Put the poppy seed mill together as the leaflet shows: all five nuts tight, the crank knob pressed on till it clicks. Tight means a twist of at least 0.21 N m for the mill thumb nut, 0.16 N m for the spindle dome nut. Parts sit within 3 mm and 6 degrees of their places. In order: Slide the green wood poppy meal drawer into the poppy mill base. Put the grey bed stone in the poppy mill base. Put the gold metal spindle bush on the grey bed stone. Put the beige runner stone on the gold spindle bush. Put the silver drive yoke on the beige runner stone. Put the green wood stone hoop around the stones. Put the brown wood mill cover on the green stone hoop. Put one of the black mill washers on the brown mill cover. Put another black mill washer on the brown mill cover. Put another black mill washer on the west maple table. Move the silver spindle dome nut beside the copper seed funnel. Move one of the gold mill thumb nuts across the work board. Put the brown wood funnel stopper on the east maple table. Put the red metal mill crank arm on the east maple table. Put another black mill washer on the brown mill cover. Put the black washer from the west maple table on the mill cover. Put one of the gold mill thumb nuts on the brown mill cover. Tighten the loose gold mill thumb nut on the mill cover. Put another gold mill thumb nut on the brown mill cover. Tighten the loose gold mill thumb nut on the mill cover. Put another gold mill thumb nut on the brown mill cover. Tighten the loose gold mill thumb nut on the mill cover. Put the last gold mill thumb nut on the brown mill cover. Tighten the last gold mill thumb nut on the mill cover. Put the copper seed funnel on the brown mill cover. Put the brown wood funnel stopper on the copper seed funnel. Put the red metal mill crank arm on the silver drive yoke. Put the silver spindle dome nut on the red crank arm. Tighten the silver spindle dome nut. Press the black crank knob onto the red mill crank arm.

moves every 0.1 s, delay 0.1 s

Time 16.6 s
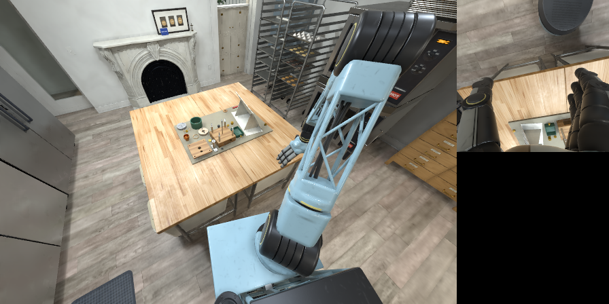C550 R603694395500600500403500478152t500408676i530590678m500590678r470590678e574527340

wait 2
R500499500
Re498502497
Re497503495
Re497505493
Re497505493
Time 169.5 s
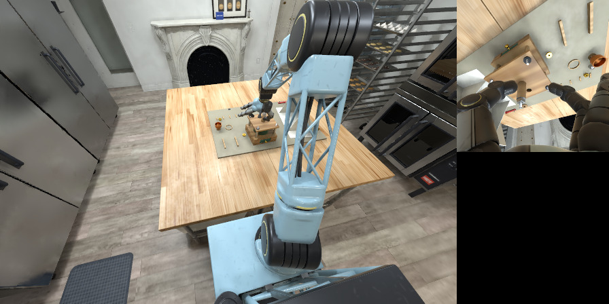C550 R549657457502595532405492530061t500457668i530625657m500541671r470624657e547523342

R476499543510499506500t500489503m500512504
R476511544511499506500t500489500m500511501
R474518543511499506500t500489499m500511500
R476522543511500507500t500489499m500511499
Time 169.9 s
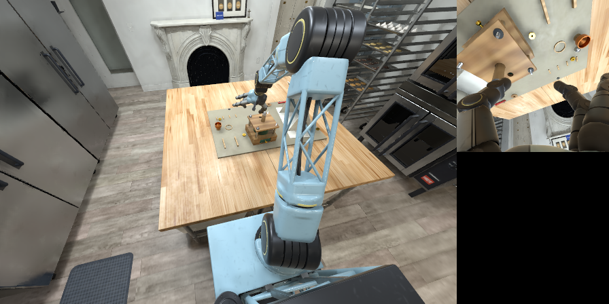C550 R539654474494590543406481528090t500442677i530625657m500555678r470624657e548528349

R476523542511499507500t500489500m500511500
R477523542512499506500m500509500
R476522542512499506500t500495500m500505500
R475523542512500506500
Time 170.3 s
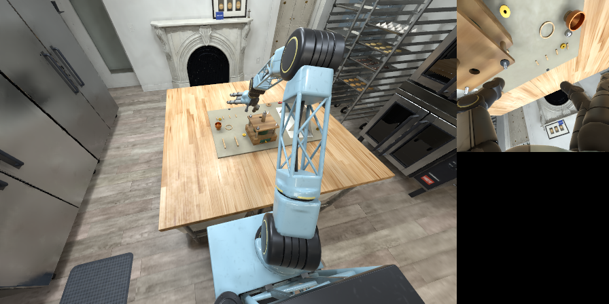C550 R529663492486582556408469523116t500430676i530625657m500569678r470624657e551539361

R476523542512500506500
R476524542512499506500
R476523542512499506500
R477523542511499507500
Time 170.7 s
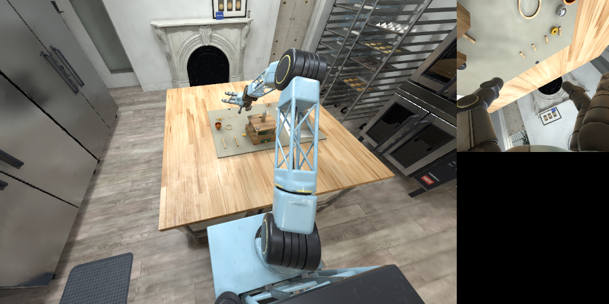C550 R518672511479571567411458517119t500428676i530625657m500570678r470624657e554555374

R476523542512499507500
R477524542512500506500
R477524542512500506500
R475523542512499506500
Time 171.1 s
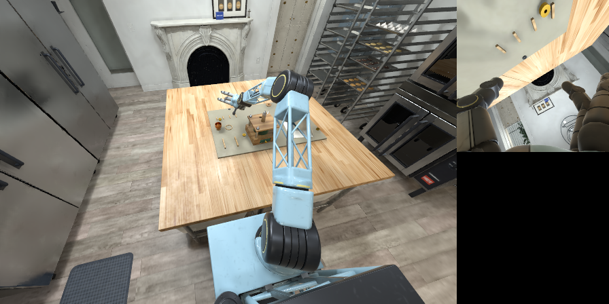C550 R508681529473558577415449509119t500428676i530625657m500570678r470624657e557576385

R478523540511500506500e498566521
R480522538511500505500e490564517
R480519533510500505500e488562514
R483518529509500504500e487560510
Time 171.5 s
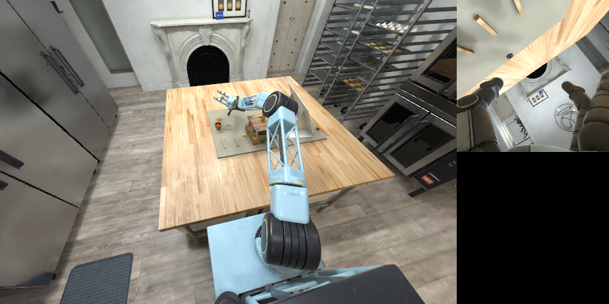C550 R498689547469545584419442501119t500428676i530625657m500570678r470624657e555602394

R486516527509500504500e486560506
R486515522507499504500
R490513517506500503500
R498508510
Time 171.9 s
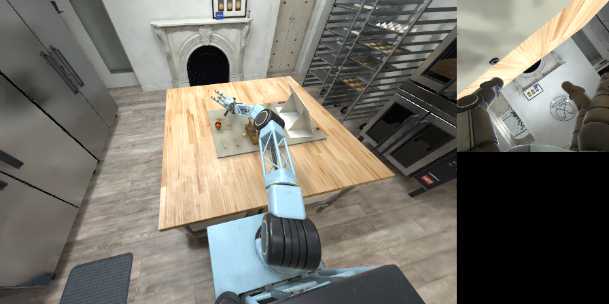C550 R490695558466534587422438494119t500428676i530625657m500570678r470624657e549627397

R499503503
hold
hold
hold
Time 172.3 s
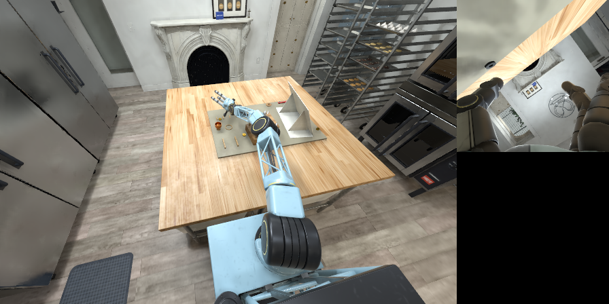C550 R490697561466531589423437492119t500428676i530625657m500570678r470624657e547635397

hold
hold
R496506501
R493512503
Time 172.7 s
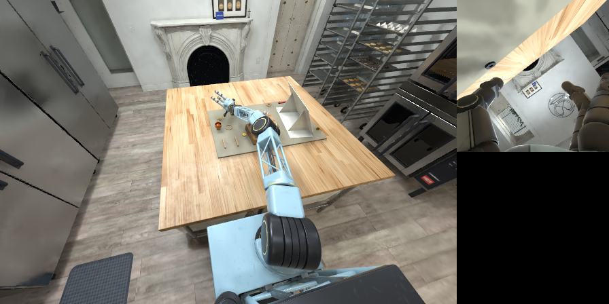C550 R489697561466530589423437492119t500428676i530625657m500570678r470624657e547635397

R493516503
R496514502
R499511500
R500509500
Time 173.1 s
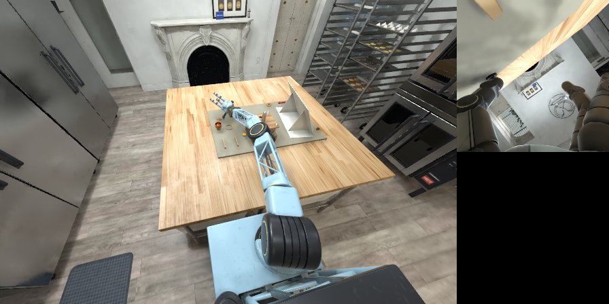C550 R487702563466530589423437492118t500429676i530625657m500570678r470624657e543644396

hold
R499506499t500496499
Rt500493499
Rt500492499
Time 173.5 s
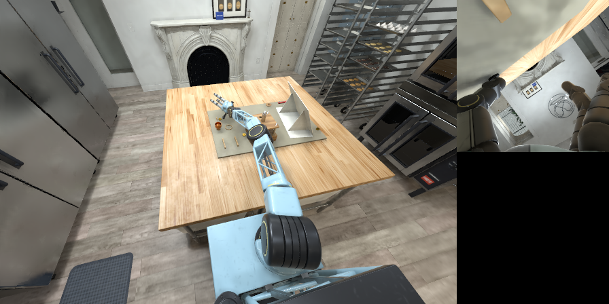C550 R487703563466530589422438492115t500432676i530625657m500570678r470624657e542647396

Rt500491499
Rt500490499
hold
Rt500489498
Rt500489498
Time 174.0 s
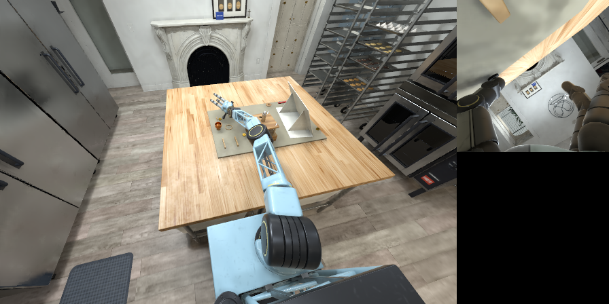C550 R487703563466530589422438491116t500431677i530625657m500570678r470624657e542647396

Rt500488498
R499505498
R498502496t500487498
R500501493t500487497
R502501488
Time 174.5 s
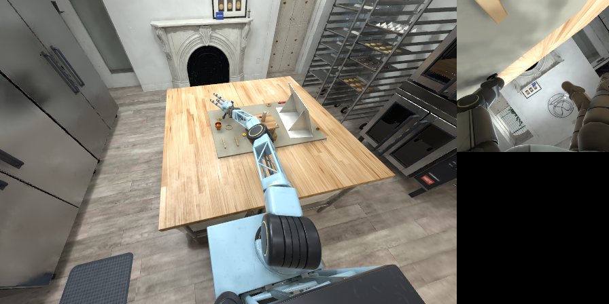C550 R487702563466530589422438491119t500429676i530625657m500570678r470624657e543645396

R505503485
R507503485499500501500t500494498
R506504484t500495499
R505504483t500496499
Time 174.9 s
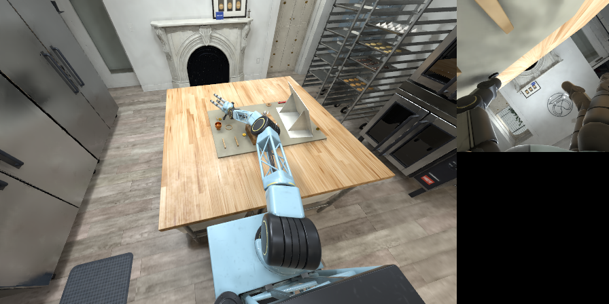C550 R488702557466529589423437490123t500424675i530625657m500570678r470624657e548633397

R505502484t500501500
R506502484
R506501485t500502501
R505501486t500502501
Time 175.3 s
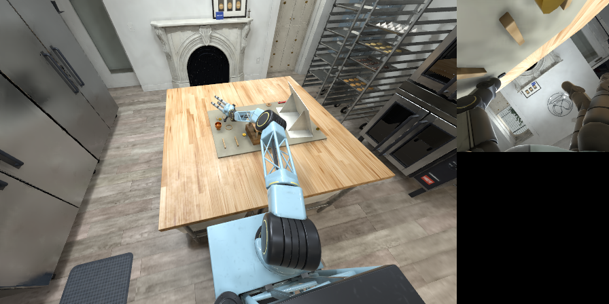C550 R491703550465529589423437491123t500424675i530625657m500570678r470624657e552624397

R505500487
R503500492
Rt500501500
hold
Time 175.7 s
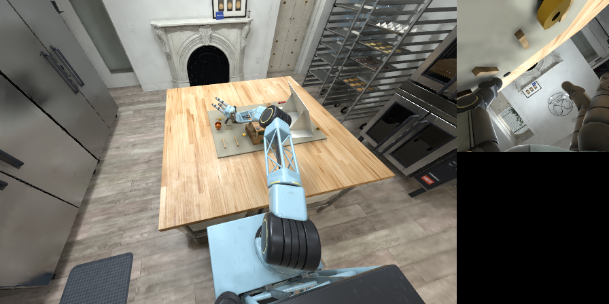C550 R493703545466530589423437491121t500426676i530625657m500570678r470624657e555618396

R500500500
hold
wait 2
R500488500t500503500m500497500
R500478500t500507500m500493500
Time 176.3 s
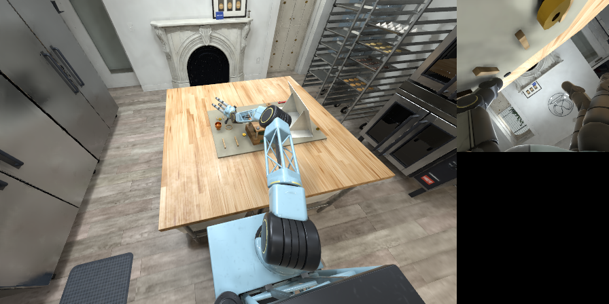C550 R493703545466530589423437492120t500427676i530625657m500570678r470624657e555618396

R500475500498501503500t500510500m500490500
R499481500496502507500t500510500m500489500
R499485500493504513500t500508500m500489500
R499489498490506518500t500506500m500489500
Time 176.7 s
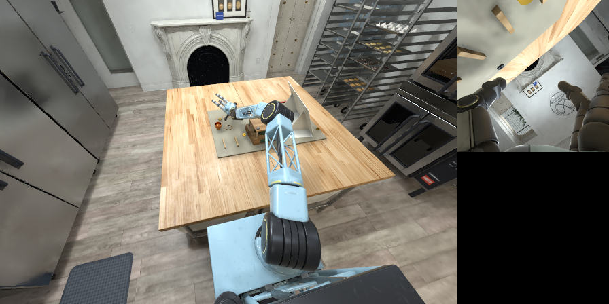C550 R493695545465531589426433495102t500436676i530625657m500561678r470624657e556611395

R498493498488508523500t500506500m500489499
R497496498486509527500t500507500m500489494
R495499497484510532500t500508500m500489489
R494499496482511535500t500509500m500489486
